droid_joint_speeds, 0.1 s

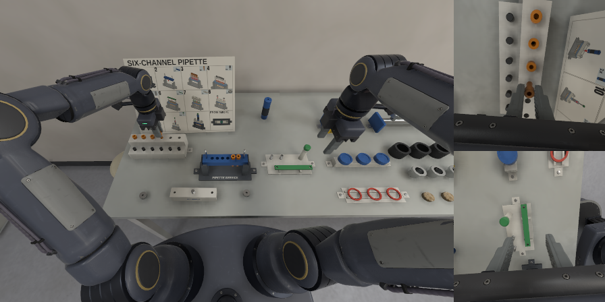R joints -5 -4 -12 106 -21 77 -87, 341 -332 977, 1 0 -100, -100 9 -1, 50. L joints 8 34 19 85 -33 70 -73, 520 208 877, 0 0 -100, 100 -9 0, 15. Torso joints 404. Base. Head -6 55. Camera 44 -7 1407, 56 -6 -82, -10 -100 0

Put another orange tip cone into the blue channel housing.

[0.00, 0.00, 0.00, 0.00, 0.00, 0.00, 0.00, 0.55, -0.17, -0.21, 0.08, -0.34, 0.14, 0.56, -0.06, 0.90, -0.001, 0.000, 0.000, 0.00, 0.00, 0.00]
